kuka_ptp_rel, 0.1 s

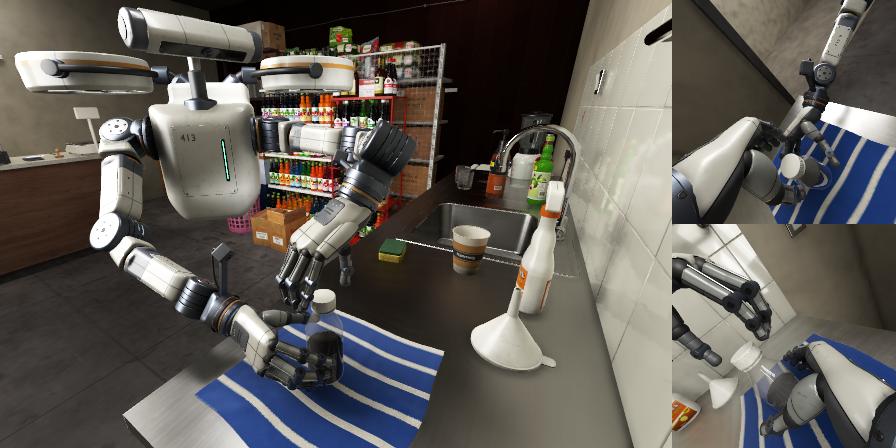R joints 46 -2 -65 52 -85 7 -156, 544 211 70, -2 95 -30, 100 2 0, 95, tips 15 -9 124, 21 102 125, 4 101 125, -13 99 121, -27 97 106. L joints 85 43 -76 56 113 -79 -63, 542 216 167, -1 1 -100, -28 96 1, 71, tips 17 -3 124, 21 -90 125, 4 -90 125, -12 -88 122, -28 -91 109. Torso joints 662. Camera 922 162 415, -91 19 -36, 21 98 -2

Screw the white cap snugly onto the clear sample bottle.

R: PTP_REL {A1 0.12, A2 1.07, A3 -0.39, A4 1.03, A5 -0.31, A6 0.01, A7 0.99}
R: GRIP(92.8)
L: PTP_REL {A1 1.30, A2 3.08, A3 -0.33, A4 5.40, A5 0.31, A6 1.34, A7 2.01}
L: GRIP(70.6)
L: SET_thumb({thumb_x -1.2, thumb_y -0.6, thumb_z 0.3})
